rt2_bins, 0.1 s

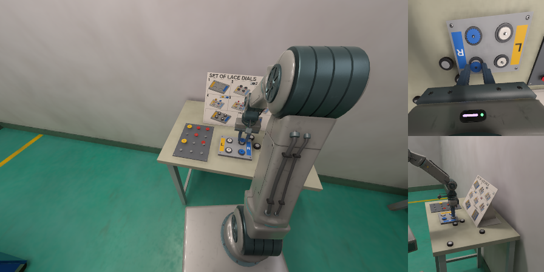R 460 -75 43, 0 0 -100, 23 97 0, 27. Base. Camera 2 147 582, 67 -3 -74, -4 -100 0

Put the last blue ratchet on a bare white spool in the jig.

0 128 128 126 128 128 128 201 128 128 128
